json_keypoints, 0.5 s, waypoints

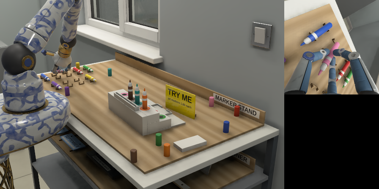R 375 472 56, 1 67 -74, 87 35 33, 13, tips 0 -15 147, 11 7 144, -13 10 146. Base. Camera -270 -1221 612, 52 77 -37, 82 -57 -2
{"arm": {"points": [373.5, 391.4, 144.8, 360.2, 465.8, 50.0, 389.2, 477.5, 61.0], "thumb": [0.0, -14.9, 146.8], "index": [10.7, 6.5, 144.2], "middle": [-12.7, 10.3, 145.6]}, "base": [0.0, 0.0, 0.000]}

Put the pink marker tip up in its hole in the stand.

{"arm": {"points": [385.7, 301.6, 212.0, 377.1, 351.8, 102.9, 395.7, 359.1, 106.6], "thumb": [0.0, -2.9, 141.0], "index": [4.8, 2.7, 141.4], "middle": [-3.0, -1.7, 138.8]}, "base": [-0.2, -0.1, 0.000]}
